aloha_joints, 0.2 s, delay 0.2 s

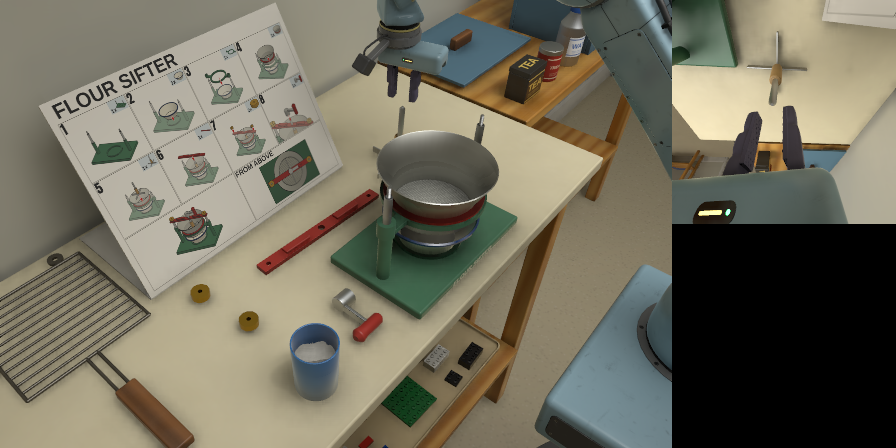R joints -10 39 -23 83 -5 73 38, 629 -45 971, -1 -1 -100, 97 26 -1, 26. Torso joints 479. Camera 101 701 1509, 49 -55 -68, -75 -66 0
[-0.171, 0.672, -0.404, 1.457, -0.079, 1.268, 0.671, 0.36, 0.479]

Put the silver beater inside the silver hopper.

[-0.166, 0.685, -0.395, 1.493, -0.043, 1.204, 0.678, 0.36, 0.479]
